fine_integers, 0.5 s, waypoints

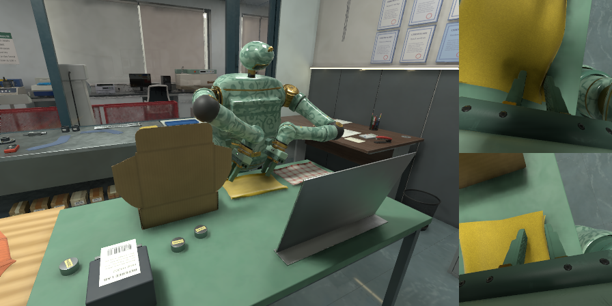R 286 -217 28, -3 -52 -85, -100 5 0, 30. L 304 -38 24, -3 -47 -88, -100 5 0, 30. Base. Camera 1112 -621 475, -84 41 -34, 44 90 1
28593,-21713,2781,18581,-19463,5239,3031,30403,-3821,2410,18888,-19929,4746,3019,0,0,0

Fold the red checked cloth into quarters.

30229,-19931,6579,19262,-18880,5260,3531,32462,-1828,6018,18520,-20589,4451,3319,-9,-1,0
